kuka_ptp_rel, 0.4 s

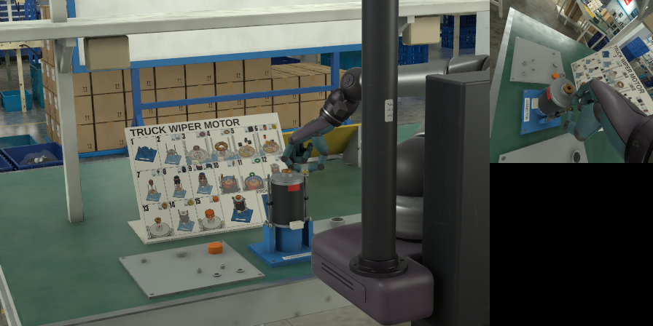R joints 64 69 84 94 -46 50 -38, 564 -29 181, 1 2 -100, 56 83 2, 6, tips 18 32 106, 18 62 108, 6 43 74, -10 40 66, -21 39 60. Torso joints 696. Base. Camera -1074 770 662, 90 -36 -24, -38 -93 -3

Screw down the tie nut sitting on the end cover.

PTP_REL {A1 0.05, A2 0.10, A3 -0.17, A4 0.05, A5 -0.02, A6 -0.13, A7 -0.14}
GRIP(0.0)
SET_thumb({thumb_x -0.1, thumb_y 3.3, thumb_z 0.3})
SET_index({index_x 0.0, index_y -4.9, index_z 0.1})
